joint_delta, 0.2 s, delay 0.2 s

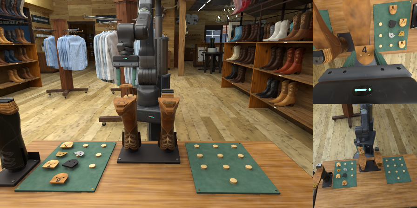R joints -15 9 106 0 53 -1, 438 35 1038, 22 6 -97, 28 -96 1, 55. Torso joints 436. Base. Camera 1266 435 1209, -92 -29 -28, -30 95 -1

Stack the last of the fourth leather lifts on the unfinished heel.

R480489518498494520490 B500500500
